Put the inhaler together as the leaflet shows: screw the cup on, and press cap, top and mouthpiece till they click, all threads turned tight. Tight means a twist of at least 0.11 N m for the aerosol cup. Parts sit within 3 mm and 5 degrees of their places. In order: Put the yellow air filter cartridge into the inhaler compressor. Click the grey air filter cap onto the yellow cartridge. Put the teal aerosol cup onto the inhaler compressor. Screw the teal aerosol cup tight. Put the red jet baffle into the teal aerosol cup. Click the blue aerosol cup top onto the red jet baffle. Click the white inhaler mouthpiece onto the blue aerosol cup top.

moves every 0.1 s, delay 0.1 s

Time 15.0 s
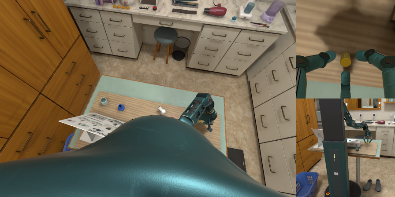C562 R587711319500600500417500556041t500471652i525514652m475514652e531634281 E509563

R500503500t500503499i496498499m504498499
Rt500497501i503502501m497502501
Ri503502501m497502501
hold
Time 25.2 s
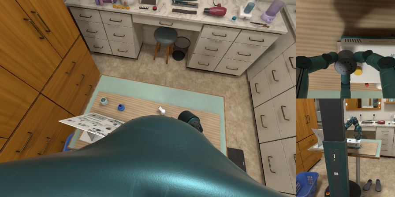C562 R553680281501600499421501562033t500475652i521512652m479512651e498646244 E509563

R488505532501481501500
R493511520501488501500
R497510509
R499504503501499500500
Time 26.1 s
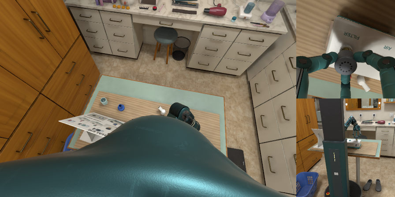C562 R549682293500600500408500540033t500475652i521512652m479512651e501646246 E509563

R500508499
R500511499
R500510499
R500508500
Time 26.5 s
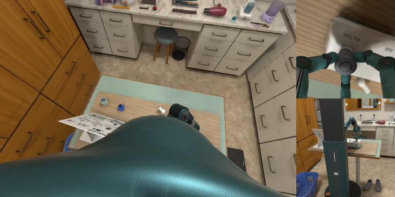C562 R548685293500600500408500540033t500475652i521512652m479512651e501646245 E509563

R500508500
R500509500
R500509500
R500508500
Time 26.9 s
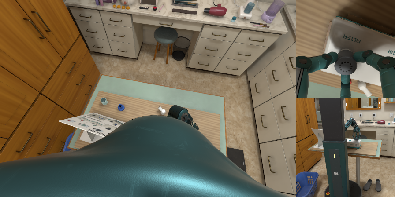C562 R548688293500600500408500540033t500475652i521512652m479512651e500646244 E509563

R500509500
R500509500
R500509500
R500509500i471482481m528483482
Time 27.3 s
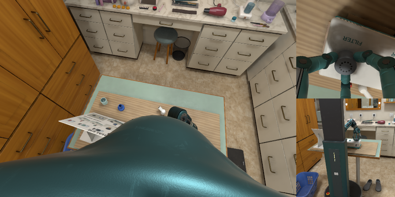C562 R548691293500600500408500540033t500476652i521512651m479512651e500646244 E509563

R500512500i471482482m528483483
R500512500i472482482m528483483
R500512500
R500510500
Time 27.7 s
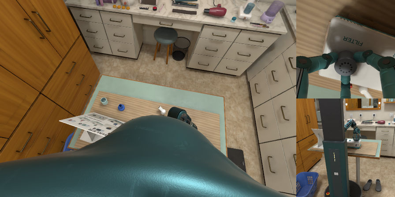C562 R549692294501600501408501540032t500476651i521512651m479512651e500646245 E509563

R500505500
R500501500
R500498500
R500497500
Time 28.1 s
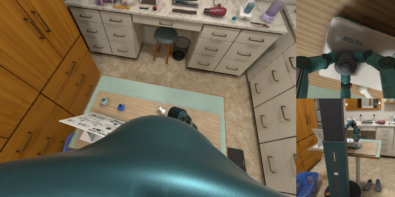C562 R548691293500600500408500540032t500476651i521512651m479512651e500646244 E509563

hold
Ri470483481m529483481
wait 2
R500500500t500512495i484491493m516491493
R500501500t500499500i499500500m500500501
Ri501500500m499500500
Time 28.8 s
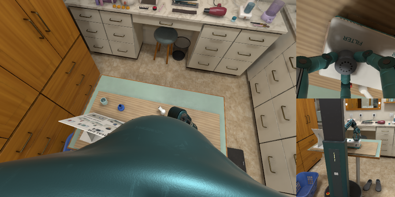C562 R548691293500600500408500540034t500475652i522513652m478512652e500646244 E509563

R500500500t500499500i501501500m499501500
R500500500t500499499i501501499m499501499
R500498500t500498499i502501499m498501499
R500492504500500501500t500491500i508504500m493504500
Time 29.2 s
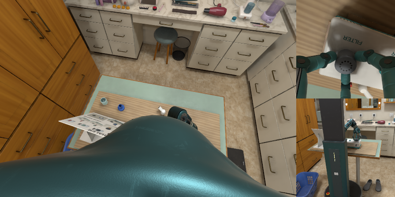C562 R548691293500600500408500540039t500472652i524514652m476514652e500646244 E509563

R500486510501500503500t500486501i512507501m488507501
R498481524503496506500
R496479538504491509500
R490481548503486511500m497502500
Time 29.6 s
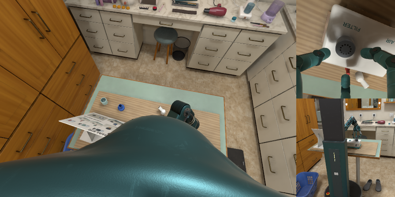C562 R548683301494600503407493536064t500459652i535520653m466520652e503646249 E509563

R482485552502482511500t500499500
R472489551501478508500
R464492548501475505500
R457495543501473503500
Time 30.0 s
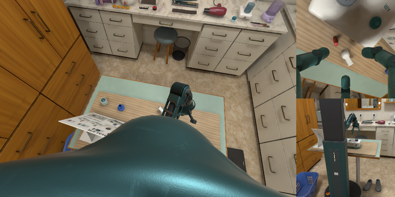C562 R538677322480598501402480508067t500458652i536521653m464521652e509644265 E509563

R453498538501472501500
R450501534501472499500
R448503532502471498500
R446505528503471497500
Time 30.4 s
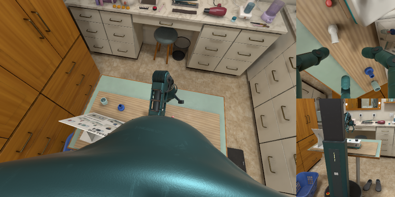C562 R517676339481598493408480467067t500458652i536521653m464521652e506642275 E509563

R444507525503471496500
R442509521504471496500
R442509519505471497500
R442511516505472497500
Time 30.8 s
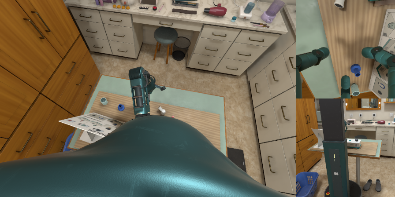C562 R493678349491599490430487430067t500458652i536521653m464521652e498640280 E509563

R442512513505472498500
R440513511505472499500
R441514509504472499500
R441514507504473500500
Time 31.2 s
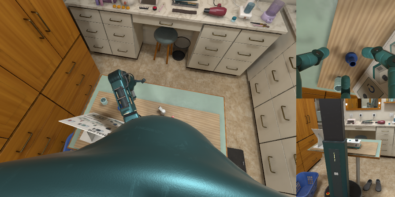C562 R468683355498600494464494407067t500458652i536521653m464521652e489638282 E509563

R441515505504473500500
R441516504503473501500
R442518503502473501500
R446519502502473501500
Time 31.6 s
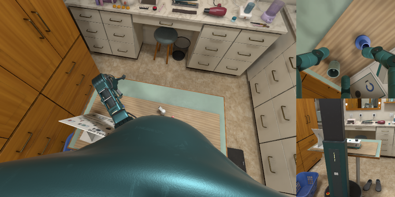C562 R442689357501600497504497400067t500458652i536521653m464521652e480635285 E509563

R452520501502474502500
R466519501502478502500
R480517501501483501500
R492512500501491501500
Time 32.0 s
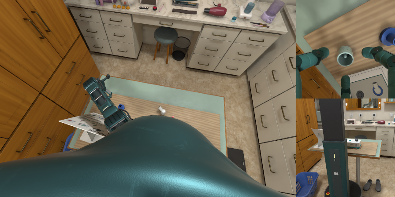C562 R425696357501600500539499408067t500458652i536521653m464521652e471629289 E509563

hold
hold
R500501501500500501500
hold
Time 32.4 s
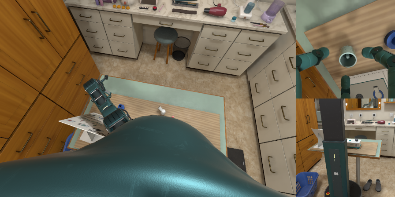C562 R423698357500600500543500410067t500458652i536521653m464521652e470628290 E509563

R500502501
R500503500t500502500i497499500m502499500
R500509496m503498500
R500515493500501500500t500505499i493496498m507496498
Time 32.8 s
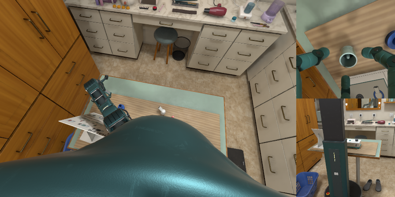C562 R423698357500600500544500410065t500459652i535520653m464521652e470628290 E509563

R500521493500502499500t500500501i499500500m501500500
R499522496t500503499i496497499m504498499
R499519499t500500501i502501501m499501501
R500515500t500501500
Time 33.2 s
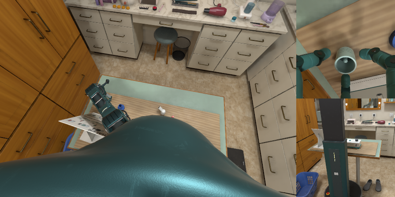C562 R423706355501600500542500409057t500462652i531518652m468518652e469628290 E509563

hold
R500503501
hold
hold
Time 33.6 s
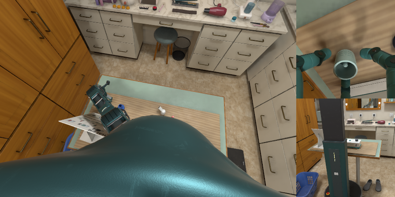C562 R423709355500600500542500409059t500462652i533519653m467519652e468627291 E509563

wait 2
R499502500
hold
R499502501
R499502501
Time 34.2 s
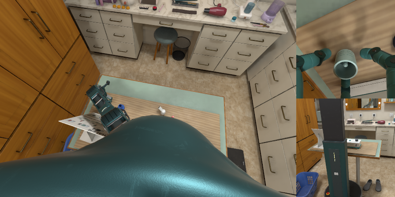C562 R423709355500600500542500409059t500462652i533519653m467519652e468627291 E509563

hold
hold
Rt500505500i495497500m505497500
R500502501500499500500t500511500i490494500m510494500
R500502501500498500500t500512500i489494500m510494500
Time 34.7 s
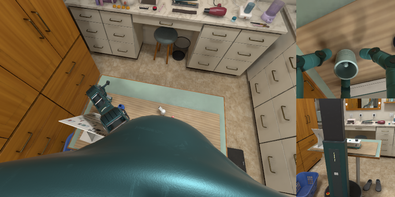C562 R423709355500600500542500409054t500465652i531518653m470518652e468626291 E509563

Rt500512500i489494500m510494500
Rt500504499i495497498m505497498
Rt500508496i488493494m512493494
Rt500514493i481489489m519489489
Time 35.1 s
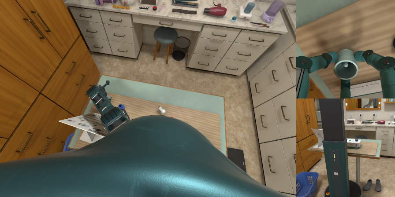C562 R423709355501600500544500410036t500474653i523513653m477513653e468626292 E509563

Rt500515494i480489490m520489490
R500500500t500514494
R505493501500504501500
R513486501500510501500
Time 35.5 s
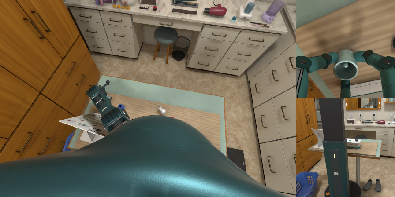C562 R423708355500600500543500410034t500475652i522513652m478513652e468627291 E509563

R528482502500517500500
R542482503500523499500
R553484504500528500500
R558486504500531500500
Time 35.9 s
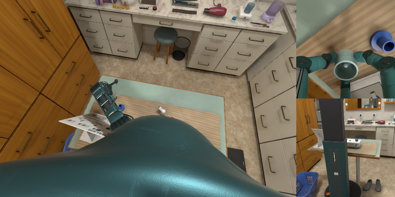C562 R437700356500600500516500401034t500475652i522513652m478513652e476633285 E509563

R560488504499532499500
R560489504499533499500
R560490504500533499500
R561491503500533499500
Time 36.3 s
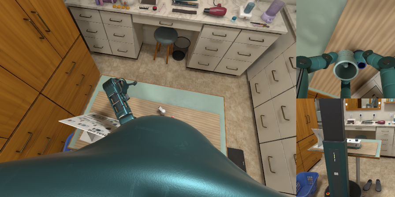C562 R463694357499600500469500405034t500475652i522513652m478513652e486638281 E509563

R560490502499531499500
R561490502499529499500
R561490502500526499500
R561491501500524499500
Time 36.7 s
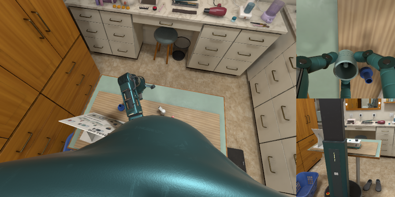C562 R489689358499600500430500428034t500475652i522513652m478513652e493639281 E509563

R561491501499522499500
R560490501499520499500
R560490501500517499500
R560490501500516499500
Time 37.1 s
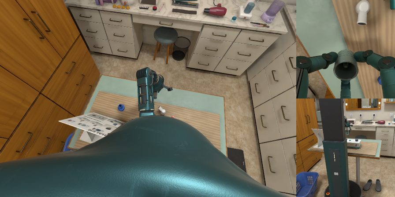C562 R515685358499600500411499454034t500475652i522513652m478513652e500639284 E509563

R560489501500514499500
R560490500500512499500
R557490500500509499500
R553491500500507500500
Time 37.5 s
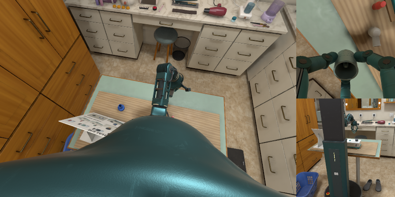C562 R538680358500600500404500470034t500475652i522513652m478513652e510636288 E509563

R542493500500505500500
R530496500500503499500
R515498500
hold
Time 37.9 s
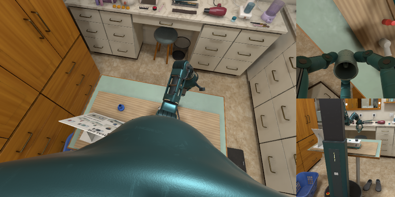C562 R557677357500600500402500478034t500475652i522513652m478513652e517632292 E509563

hold
hold
hold
B493500504
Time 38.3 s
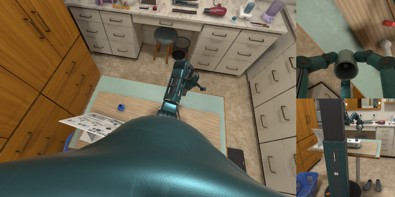C562 R557677357500600500402500478034t500475652i522513652m478513652e518632292 E509563

B482500511
B469499520
B457499528
B447498532
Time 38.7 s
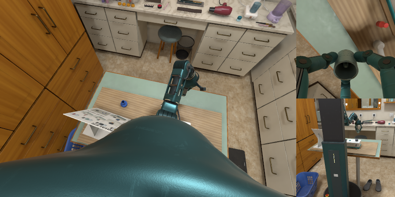C563 R557677357500600500402500478034t500475652i522513652m478513652e519632293 E509563

B441498536
R500501499 B437498539
B437498539
B438498539
